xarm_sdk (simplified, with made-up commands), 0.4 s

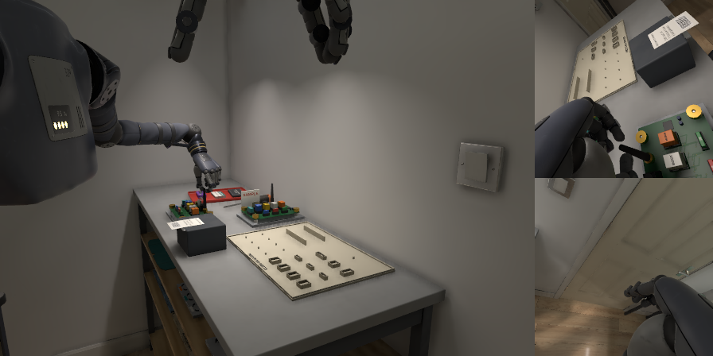R 399 -269 454, 0 0 -100, 100 0 0, 96, tips 15 -12 123, 21 106 124, 4 106 125, -13 107 122, -28 104 102. L 253 644 98, 0 0 -100, -61 79 0, 7, tips 18 -31 107, 18 -63 108, 6 -43 74, -10 -40 65, -22 -40 59. Base. Camera 390 -573 414, 6 97 -21, 100 -6 0
right.set_servo_cartesian([399.4, -269.4, 453.9, -179.9, 0.0, 90.0])
right.set_gripper_position(850)
right.move_thumb(15.0, -12.1, 123.1)
right.move_index(21.1, 105.6, 124.2)
right.move_middle(4.0, 106.3, 125.3)
right.move_ring(-12.5, 106.7, 121.6)
right.move_little(-28.1, 104.4, 102.2)
left.set_servo_cartesian([253.4, 644.3, 97.8, 179.8, -0.1, -142.6])
left.set_gripper_position(65)
left.move_thumb(17.7, -30.9, 106.6)
left.move_index(17.7, -63.2, 107.9)
left.move_middle(6.4, -43.1, 74.0)
left.move_ring(-10.1, -40.2, 65.4)
left.move_little(-21.6, -39.6, 58.6)
base.move(0.0, 0.0, 0.0)

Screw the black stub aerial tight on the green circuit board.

right.set_servo_cartesian([399.7, -269.7, 453.6, -180.0, 0.0, 90.0])
left.set_servo_cartesian([252.1, 646.7, 97.9, 179.7, -0.1, -93.9])
left.set_gripper_position(68)
left.move_thumb(18.2, -31.1, 106.7)
left.move_index(17.6, -63.6, 108.1)
left.move_middle(6.4, -43.3, 74.3)
left.move_ring(-10.1, -40.2, 65.5)
left.move_little(-20.8, -39.0, 59.2)
base.move(-0.1, 0.0, 0.0)
